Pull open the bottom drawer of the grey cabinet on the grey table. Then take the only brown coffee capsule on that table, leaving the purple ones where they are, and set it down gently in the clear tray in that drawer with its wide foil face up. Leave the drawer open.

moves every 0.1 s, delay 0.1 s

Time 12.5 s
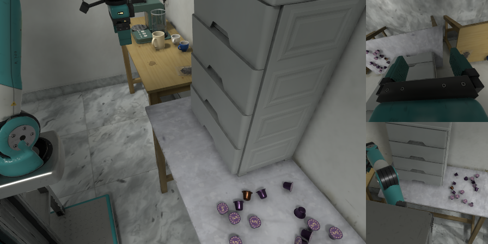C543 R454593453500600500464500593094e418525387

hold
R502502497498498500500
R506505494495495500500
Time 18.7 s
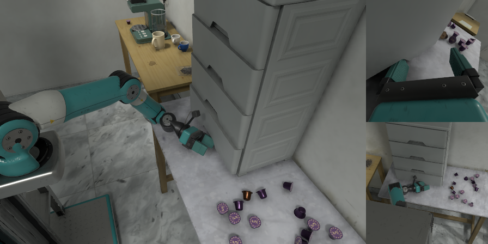C543 R531683407582516445459451424094e456621421

R474499487
R468499485
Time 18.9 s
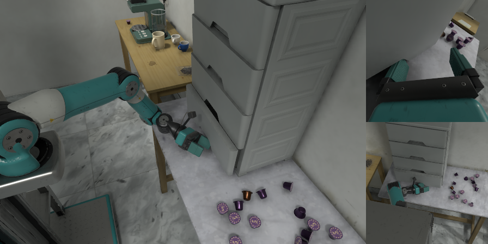C543 R527683405582516445459451423094e455619422

R463499483
R461499482
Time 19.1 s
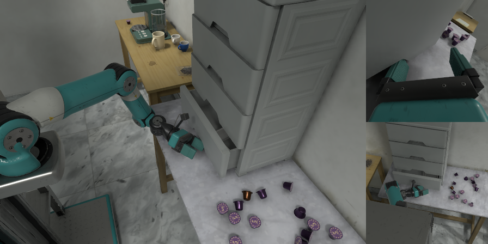C543 R518683401582516446459451423094e451615426

R458499481
R458499481
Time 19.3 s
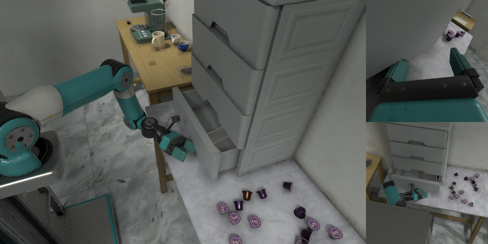C543 R511683399582516446459451423094e450614427

R460499482
R462499482
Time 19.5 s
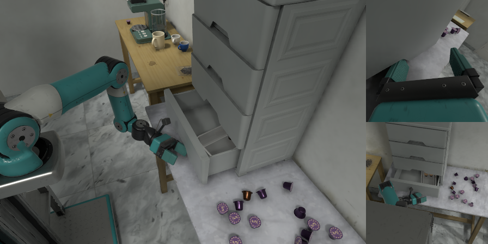C543 R502683395582516446459451423094e445613430

R467499484
R472499486
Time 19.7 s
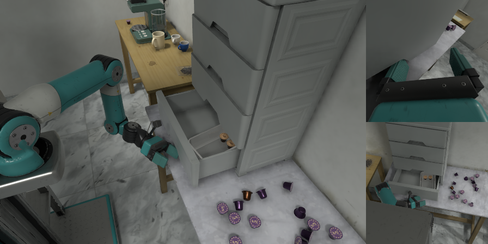C543 R495683392582516446459451423094e440612433

R479499489
R486499491
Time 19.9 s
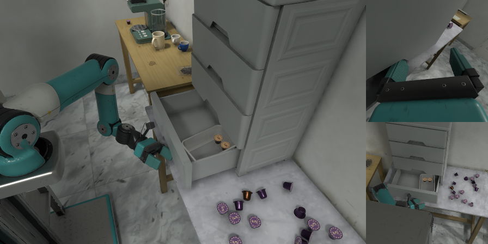C543 R489683390582516446459451423094e436613435

R492499494
hold
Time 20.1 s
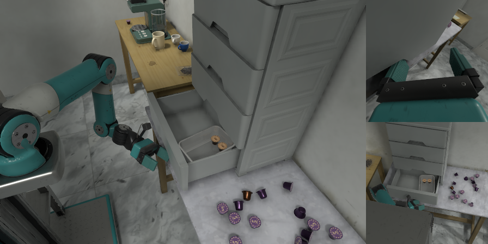C543 R487683389582516446459451423094e434613436

hold
R498499498
R491499504
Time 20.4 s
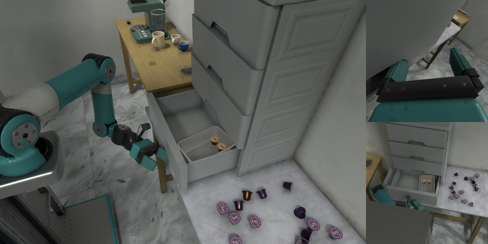C543 R486683389582516446459451423094e433613436

R484497510
R477491507
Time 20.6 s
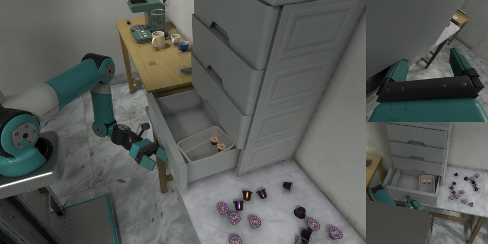C543 R485683390582516445458450424094e431613437

R473482498501502500500
R477470492502507501500
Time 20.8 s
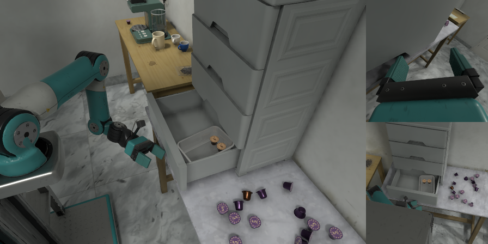C543 R480681392582516445458450424094e426611439

R485460489504513502500
R495458487505517503500
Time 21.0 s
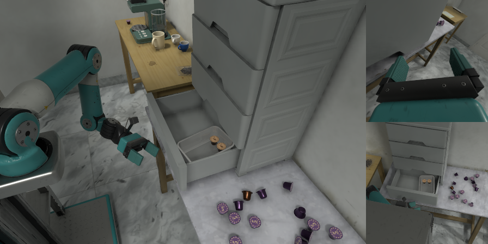C543 R475675390579517441455451425094e421603440

R502460487506518503490
R506465487507518504500
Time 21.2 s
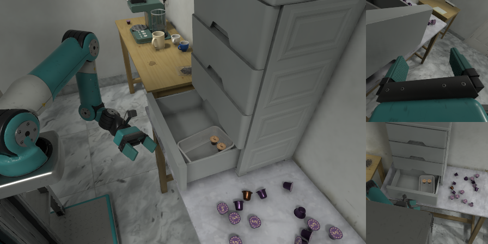C543 R473664387569522431445453430092e427584436

R508467487507518504491
R510471488508517504500
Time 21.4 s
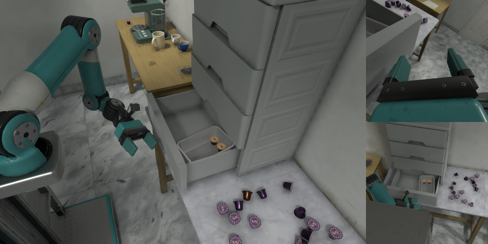C543 R474658385561527425439455434084e429578433

R512473488509517504490
R516477488509517503500
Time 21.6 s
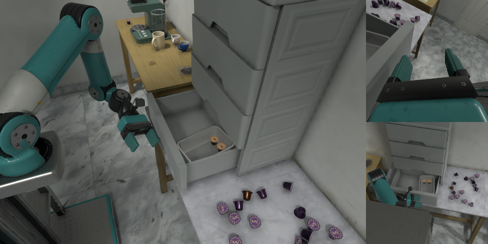C543 R476651382550534420433457440075e435567426

R520480489510517503490
R523485491510516502500
